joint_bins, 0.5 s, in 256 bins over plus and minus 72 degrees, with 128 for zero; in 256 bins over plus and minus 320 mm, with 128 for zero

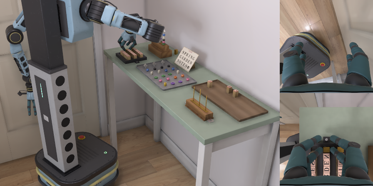R joints 59 51 -80 121 67 -60 89, 408 -59 869, 16 44 -88, 94 -34 0, 20, tips 19 -20 131, 19 17 130, -19 18 131, -19 -18 131. L joints -47 22 -11 64 -153 15 43, -46 348 465, 0 0 -100, 70 71 0, 112, tips 19 66 131, 19 -66 131, -19 -66 131, -19 66 131. Torso joints 693. Base. Camera -991 -1531 1626, 63 62 -47, 69 -72 -1

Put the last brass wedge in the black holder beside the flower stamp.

131 129 130 131 131 125 130 58 128 129 128 128 127 128 128 128 128 128 128 128 128 128 128 128 128 128 128 255 128 128 128 128 128 128 128 128 128 128 128 128 128 128 128 128
